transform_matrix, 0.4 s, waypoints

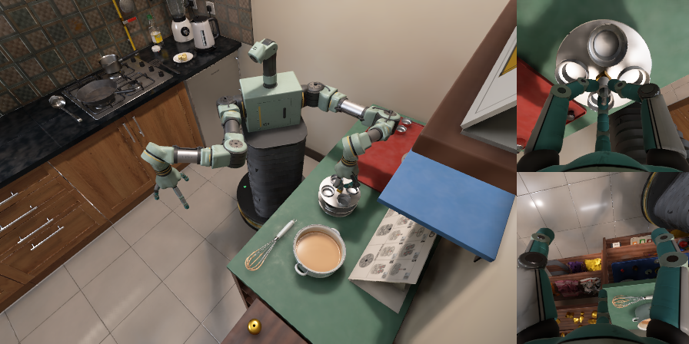R 426 -485 188, 0 0 -100, 0 100 0, 142, tips 0 -82 147, 71 41 147, -71 41 147. L 494 213 134, 0 0 -100, 51 -86 0, 16, tips 0 17 145, 13 -7 144, -14 -8 144. Base. Camera 1110 -201 1069, -63 6 -77, 17 98 -6
right matrix: -1.000 0.000 -0.001 0.426 0.000 1.000 0.001 -0.485 0.001 0.001 -1.000 0.188; gripper: 0.142; thumb: 0.000 -0.082 0.147; index: 0.071 0.041 0.147; middle: -0.071 0.041 0.147
left matrix: 0.861 0.509 0.004 0.494 0.509 -0.861 -0.001 0.213 0.003 0.003 -1.000 0.134; gripper: 0.016; thumb: 0.000 0.017 0.145; index: 0.013 -0.007 0.144; middle: -0.014 -0.008 0.144
base: 0.000 0.000 0.000

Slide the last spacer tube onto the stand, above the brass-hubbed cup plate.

right matrix: -1.000 0.001 0.000 0.427 0.001 1.000 0.001 -0.485 0.000 0.001 -1.000 0.188
left matrix: 0.861 0.509 0.006 0.494 0.509 -0.861 0.001 0.213 0.005 0.002 -1.000 0.134; gripper: 0.022; thumb: 0.000 0.021 0.145; index: 0.016 -0.009 0.145; middle: -0.017 -0.009 0.145
base: 0.000 0.001 0.000
